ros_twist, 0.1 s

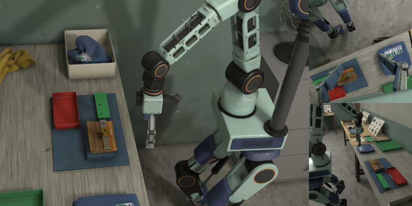R 398 172 224, 0 0 -100, 7 100 0, 125. Base. Camera 627 1343 1365, -15 -75 -65, -99 13 8

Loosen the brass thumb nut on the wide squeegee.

twist: {linear: {x: 0.077, y: -0.105, z: -0.016}, angular: {x: -0.02, y: 0.00, z: -1.77}}
gripper: {position: 0.086}
cmd_vel: {linear: {x: 0.000, y: 0.000}, angular: {z: 0.00}}
